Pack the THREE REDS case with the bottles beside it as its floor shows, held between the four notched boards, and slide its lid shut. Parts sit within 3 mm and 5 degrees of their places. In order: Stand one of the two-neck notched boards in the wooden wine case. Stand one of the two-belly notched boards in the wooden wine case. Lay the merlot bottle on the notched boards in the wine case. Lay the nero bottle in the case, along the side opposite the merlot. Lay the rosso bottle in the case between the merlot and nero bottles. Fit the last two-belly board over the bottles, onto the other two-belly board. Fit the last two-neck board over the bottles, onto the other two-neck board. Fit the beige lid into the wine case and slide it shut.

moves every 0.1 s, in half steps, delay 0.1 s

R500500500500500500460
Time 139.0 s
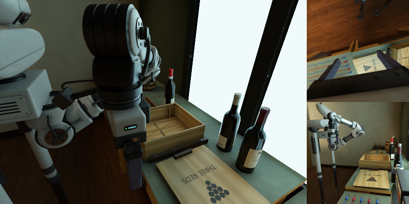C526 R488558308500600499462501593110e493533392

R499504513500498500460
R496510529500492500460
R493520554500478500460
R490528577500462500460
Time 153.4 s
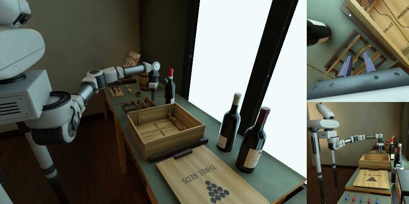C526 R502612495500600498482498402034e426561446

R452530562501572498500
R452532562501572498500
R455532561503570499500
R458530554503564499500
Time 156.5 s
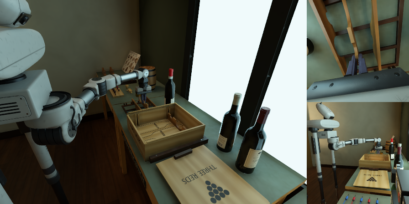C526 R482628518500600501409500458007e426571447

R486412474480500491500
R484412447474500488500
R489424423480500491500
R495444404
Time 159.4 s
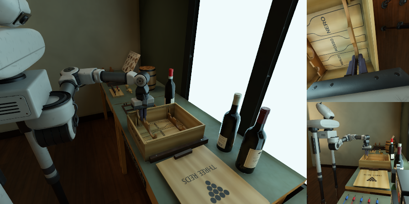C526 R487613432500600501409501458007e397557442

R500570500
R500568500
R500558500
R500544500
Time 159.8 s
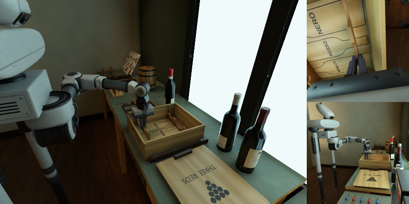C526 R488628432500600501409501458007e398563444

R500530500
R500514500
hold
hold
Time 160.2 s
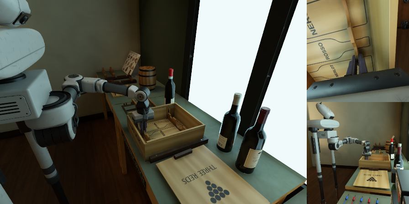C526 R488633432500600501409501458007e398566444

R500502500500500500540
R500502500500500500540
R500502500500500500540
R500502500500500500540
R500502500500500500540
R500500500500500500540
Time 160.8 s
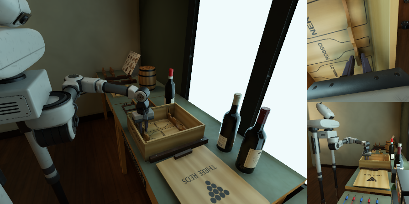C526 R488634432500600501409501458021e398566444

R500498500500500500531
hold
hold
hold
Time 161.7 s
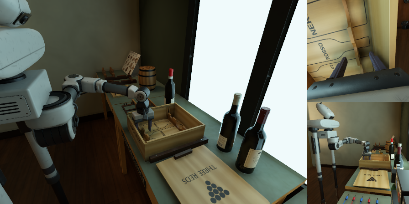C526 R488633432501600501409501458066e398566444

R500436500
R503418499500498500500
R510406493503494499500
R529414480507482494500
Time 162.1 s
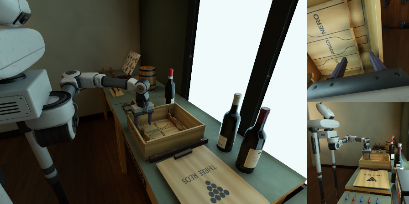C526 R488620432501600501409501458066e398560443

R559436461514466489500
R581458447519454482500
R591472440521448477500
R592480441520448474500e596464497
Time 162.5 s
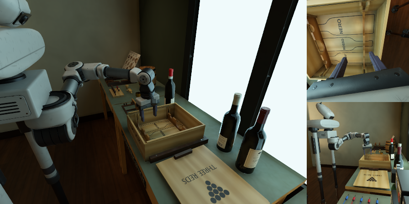C526 R498606425507599511421512440066e407548442

R594486442520448470500e609496501
R596492442519448467500e614500496
R595496440517450462500e615490484
R595500440516452459500e617488474
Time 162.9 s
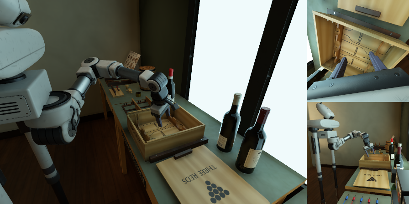C526 R518603413519594529452535420066e429544442

R594504442515456456500e624520473
R594508442513458456500e627534467
R594510442512458453500
R593512439511460450500e618504437
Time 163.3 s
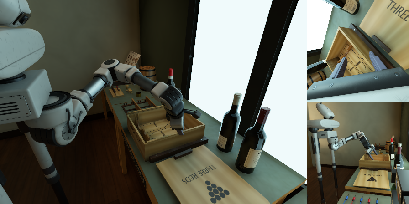C526 R538603400533582547492552415066e454546436

R593512441510464448500e612504427
R591512440509466445500
R591514440508468444500
R590516437507472442500e596528409
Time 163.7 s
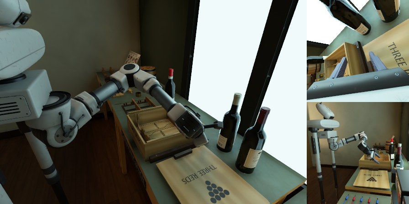C526 R554605389543566562529554421066e478549422

R590514437505476441500e585514400
R590512437505478441500e578504386
R590510437503480440500e569510380
R584508441503484440500e558514381
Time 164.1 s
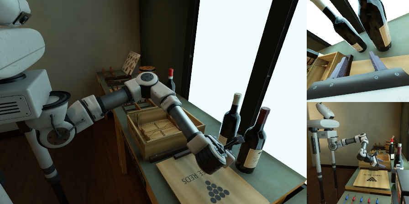C526 R575609374553540575566535434066e497553401

R577506447500488445500e544528397
R564502461500492456500e531534422
R546502477499496469500e520520441
R527502493499498482500e510504463
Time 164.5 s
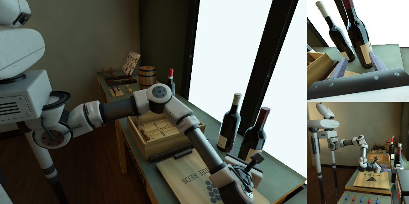C526 R590609364557520580580509440066e507558379

Re504496482
hold
R501500503500500500500
hold
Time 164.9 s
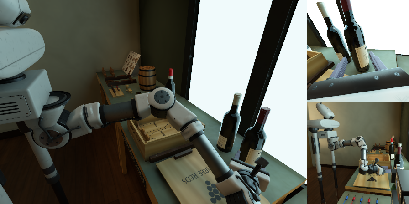C526 R595610362558513581581500442066e508558374

R500500500
R504502506500500500532
R512504517
R518506528
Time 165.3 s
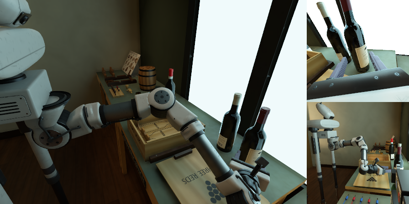C526 R595610362558513581581500442066e508559374

R523506532
R523506532
R525506533
R526506536
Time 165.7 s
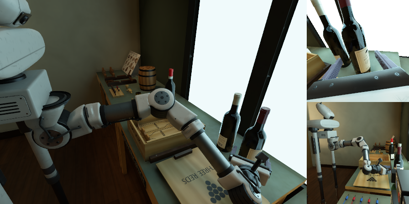C526 R599611368558513581581500442098e508560376

R528506539
R527506536
R521506531
R514506522
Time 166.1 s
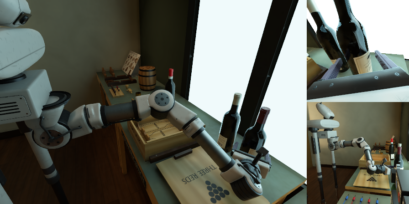C526 R605612376558513581581500442098e508562378

hold
R502500501
hold
hold
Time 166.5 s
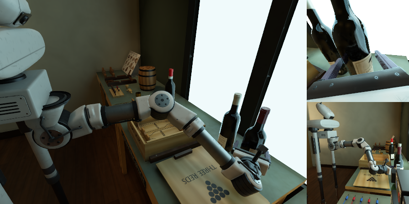C526 R607613379558513581581500442098e508563378

hold
R500500500500500500460
R500500500500500500460
R500500500500500500460
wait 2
R500500500500500500460
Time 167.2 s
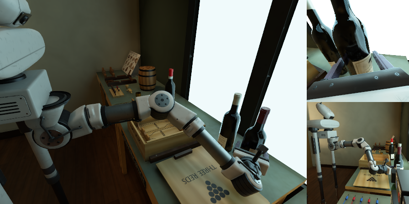C526 R607613379558513581581500442087e508563378

R500500500500500500460
R500500500500500500490
R500498500500500500490
R497484501499500502490
R490466502498500505500
R466442511496496514500
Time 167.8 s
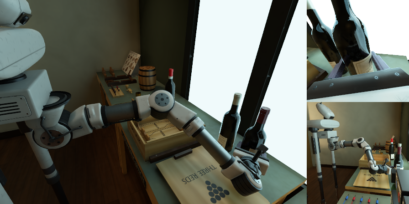C526 R606613379558514581581500442074e508563379

R443426520495494520500
R421422528491494529500
R413426533490494533500
R408432538491494535500e445432568
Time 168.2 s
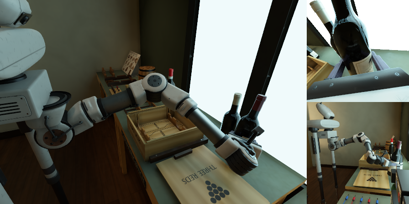C526 R594600383551530581582512444074e502549388

R407440541490494537500e445452569
R406448548487494538500e440460570
R404452551486496540500e439476571
R404458558486496540500e436480570
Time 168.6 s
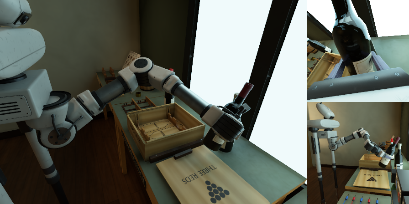C526 R575590392536551578578530445074e490538402

R405466560486496540500e433476562
R405474565487498538500e429474556
R405480565485498537500e426478552
R405488569484498536500e425484550
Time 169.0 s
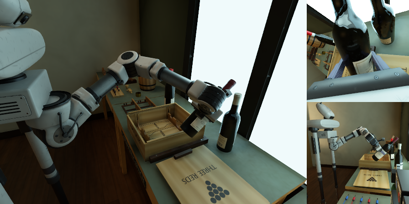C526 R558586402520565573569543442074e476534416

R407494570484498535500e426490548
R410502573485500533500e427496546
R413506572484500530500e428502542
R413512572482498529500e427506540
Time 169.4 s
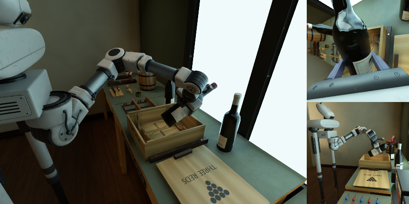C526 R537586419500577563555553436074e461532426

R414516573483498528500e430508534
R414520573486498527500e431510531
R418524570485500524500e435512528
R419526569485498524500e437514524
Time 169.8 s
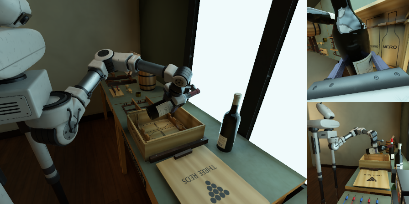C526 R519592434484583553545554429074e446534434

R419528567486498522500e440516521
R426528561486498520500e446516517
R438524551489500515500e455514513
R456520535492498512500e470510508
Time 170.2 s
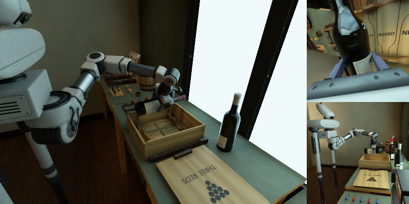C526 R503599448471585544538552423074e433538439

R472514518497498507500e484508506
R489502506498500504500e495502502
Re498498499
hold
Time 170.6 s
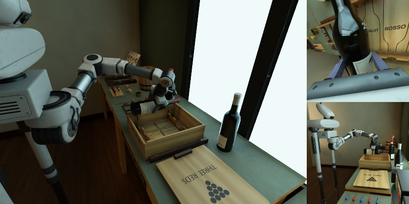C526 R498603452467585541535551422074e428541441

R501492498
R501494498
R501510498502500501500
R501526498
R499548497
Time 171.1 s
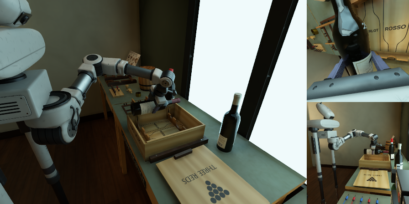C526 R498603452467585541536551422074e429541441

R498558499
R497562501502500501500
R499556502
R500544500
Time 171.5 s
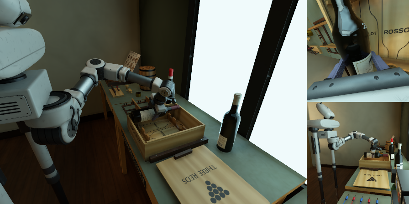C526 R498617453467585541536552422074e430547443

R500534500
R498524499
R499520497
R501516498
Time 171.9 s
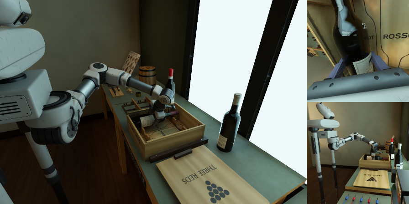C526 R497627453467585542536552422074e431552444

R501512498
R501504498
hold
hold
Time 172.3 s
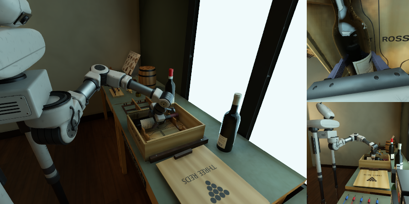C526 R498631453467585542535552422074e432554444

R498502499501500498510
R498502499501500498508
hold
hold
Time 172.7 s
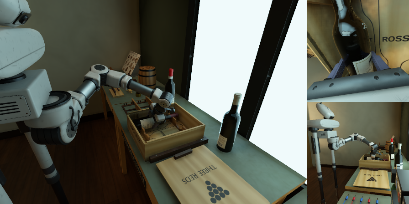C526 R498631453467585542535552422080e432554444

hold
R500500500
R502492496
R506478487
R510462478
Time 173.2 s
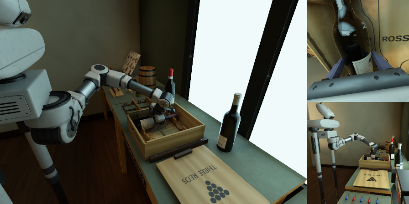C526 R497631453467585542536552423082e432554444

R512450473
R516436465
R520420456
R526410448
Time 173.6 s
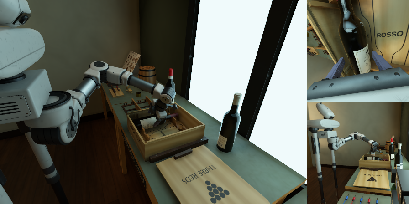C526 R500620447468585542536552423082e434549443

R532408444502500496500
R552426442507500484500
R579456441516498465500
R601484442520496452500e550498485
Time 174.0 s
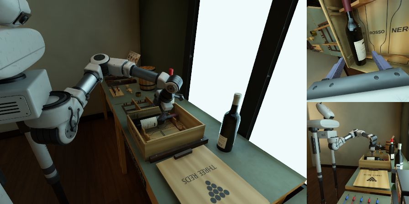C526 R506604438470585543537552423082e439539438

R611498445521496448500e559508485
R612504445522496446500
R611508445524496447500
R611512445523496449500
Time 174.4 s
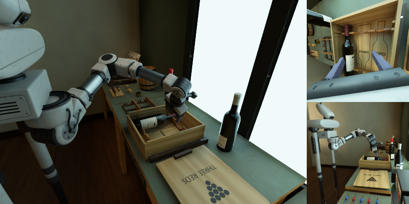C526 R526601426496584554555547431082e451540435

R611514445523498449500
R609514444523500449500
R604514444523500449500
R603516441520500450500
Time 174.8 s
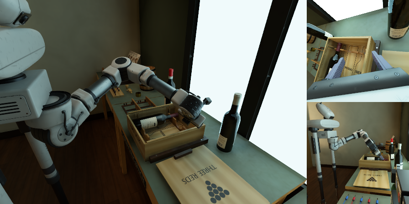C526 R552603413526568569574532440082e468543427

R604516439520500450500
R599512441520502450500
R590510446519504454500
R574508459515504463500
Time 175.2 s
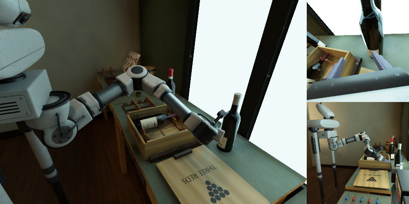C526 R573606400546544577582513444082e485550415

R555506476510504474500e536506455
R532504492505502485500e518488469
R513500499
R502500501501500498500
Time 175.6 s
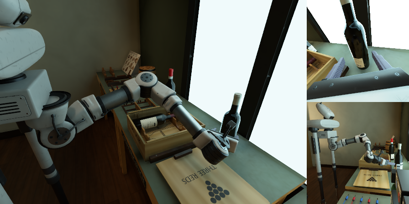C526 R584607394555529578582501442082e494553406

R500500500
hold
R506504507500500500516
R513508519
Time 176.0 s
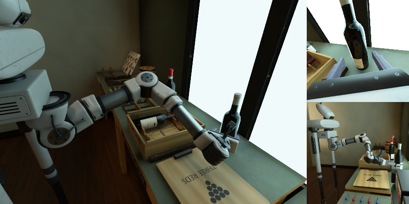C526 R585607394556527579582500442082e494553405

R522512534
R530516544
R536520551500502500500
R538520552
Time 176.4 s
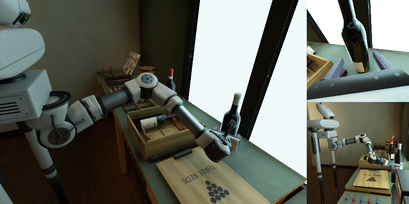C526 R589609400555527579582500443095e494555406

R532518545
R525512533
R515508520
hold
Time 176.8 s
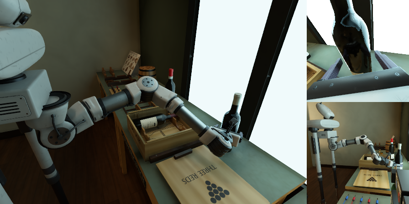C526 R596613409556527578581500442098e494559407

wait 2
R500500500500500500460
R500500500500500500460
R500500500500500500460
hold
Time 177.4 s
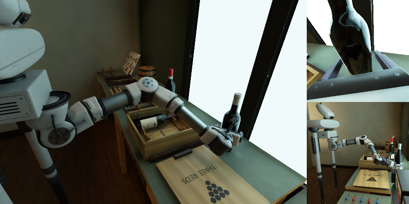C526 R597613410556527578581500442098e494559408

hold
R500500500500500500460
R500500500500500500460
R500500500500500500490
R498492499499500502490
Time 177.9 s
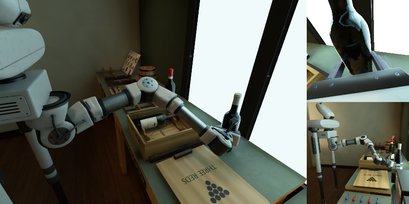C526 R597613410556527578581500442074e494559408

R494478499496502505490
R482464501489504510500
R462454501480506520500
R448456499471506524500
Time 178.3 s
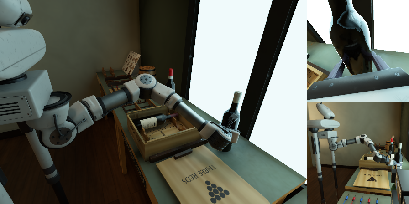C526 R594610410555536575580501440074e491556410

R439458494466508526500e437444546
R436458491464510527500
R432458489464512527500e432480553
R430464490462514527500e435506556
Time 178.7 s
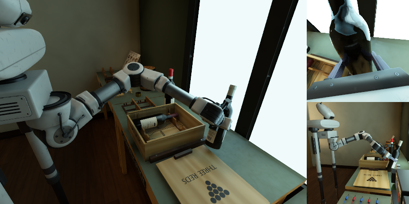C526 R582604409549565558576502435074e479546420

R430468490460514526500e438508551
R430466490460512526500e443502540
R429466488460512526500e445504534
R426470489459514523500e445510534
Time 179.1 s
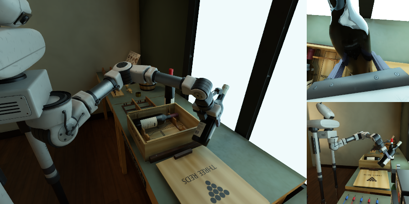C526 R567599407537587531569496428074e466547430

R423472491459516523500e445518534
R420474492457518522500e446524533
R417478493457518522500e445526530
R413484498456520520500e443528529
